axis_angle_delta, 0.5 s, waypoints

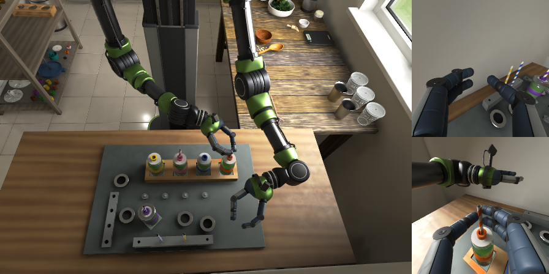R 508 228 1061, 78 58 -22, 60 -80 1, 3, tips 0 -11 145, 12 9 147, -12 10 147. L 753 233 1071, 78 -59 -18, -60 -80 1, 24, tips 0 21 145, 12 -20 147, -12 -20 146. Base. Camera 890 77 1808, -50 7 -86, 4 100 6

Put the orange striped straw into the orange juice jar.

right position: 0.0 0.0 -1.9; rotation: -0.91 0.39 -0.15 0.1; gripper: 0.0; thumb: 0.0 0.1 0.0; index: 0.0 -0.1 0.0; middle: 0.0 -0.1 0.0
left position: 0.0 0.0 0.0; rotation: 0.99 -0.14 -0.08 0.1; gripper: 2.4; thumb: 0.0 0.0 0.0; index: 0.0 0.0 0.0; middle: 0.0 0.0 0.0
base: 0.0 0.0 0.0
